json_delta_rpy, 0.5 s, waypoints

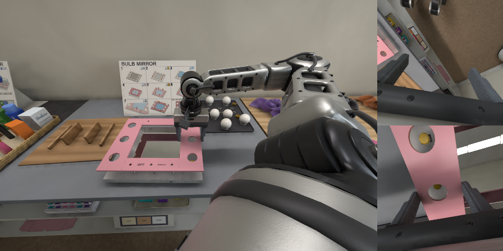R 323 -321 84, 0 0 -100, 74 67 0, 77. L 293 199 396, 0 0 -100, 0 100 0, 110. Base. Head -48 39. Camera 98 -63 427, 52 -57 -63, -74 -68 0

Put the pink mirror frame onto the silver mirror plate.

{"right": {"position": {"x": -1.3, "y": -1.2, "z": -21.0}, "rotation": {"roll": -0.1, "pitch": -0.2, "yaw": -0.1}, "grip": 0.60}, "left": {"position": {"x": -0.4, "y": 0.2, "z": 0.1}}}
